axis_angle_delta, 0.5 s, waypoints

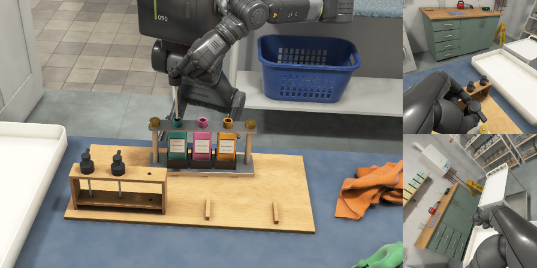R 498 -187 536, 83 53 -18, 50 -85 -17, 96, tips 15 -12 123, 21 106 124, 4 106 125, -13 107 122, -28 104 102. L 513 219 325, 4 -67 -74, -100 -6 1, 2, tips 15 -35 124, 16 -59 125, 7 -45 62, -10 -43 56, -22 -42 51. Base. Camera 1506 694 933, -75 -31 -59, -40 92 3

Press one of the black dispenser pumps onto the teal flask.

right position: 0.0 0.0 0.0; rotation: 0.40 -0.80 -0.44 0.1
left position: -1.7 -0.1 -0.6; rotation: 0.00 0.71 -0.71 0.4; gripper: 0.0; thumb: 0.3 -1.8 -0.7; index: 0.3 1.8 -0.7; ring: 0.0 0.0 0.0; little: 0.1 0.1 0.0
base: 0.0 0.0 0.0
